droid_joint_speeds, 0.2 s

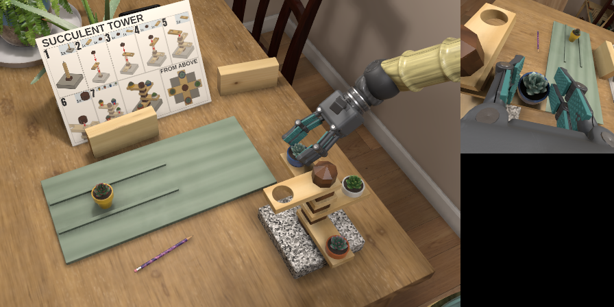R joints 143 35 8 108 27 -49 56, 692 -208 224, 0 81 -59, 100 0 1, 51. Torso joints 582. Camera 94 272 1123, 56 -29 -78, -43 -90 2

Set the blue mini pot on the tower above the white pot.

[-0.05, 0.01, 0.01, 0.01, 0.00, 0.04, -0.04, 0.63, 0.000]
